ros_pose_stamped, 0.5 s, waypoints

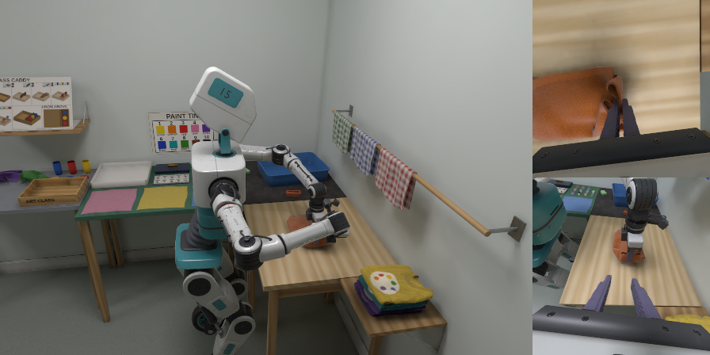R 406 -315 206, 7 70 -71, 99 -11 0, 46. L 462 -117 45, 5 0 -100, 0 -100 0, 8. Base. Camera -33 -1416 1024, 18 88 -44, 98 -18 2
right_pose: {position: {x: 0.4064, y: -0.3151, z: 0.2061}, orientation: {x: -0.688, y: -0.617, z: -0.284, w: 0.255}}
right_gripper: {position: 0.0459}
left_pose: {position: {x: 0.4620, y: -0.1174, z: 0.0446}, orientation: {x: -1.000, y: -0.002, z: -0.027, w: 0.001}}
left_gripper: {position: 0.0076}
base: {forward: 0.0000, left: 0.0000, turn_left: 0.000}

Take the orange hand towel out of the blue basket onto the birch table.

right_pose: {position: {x: 0.4062, y: -0.3144, z: 0.2056}, orientation: {x: -0.688, y: -0.617, z: -0.284, w: 0.256}}
left_pose: {position: {x: 0.4613, y: -0.1213, z: 0.0426}, orientation: {x: -1.000, y: -0.001, z: -0.028, w: -0.001}}
left_gripper: {position: 0.0226}
base: {forward: -0.0001, left: 0.0000, turn_left: 0.000}
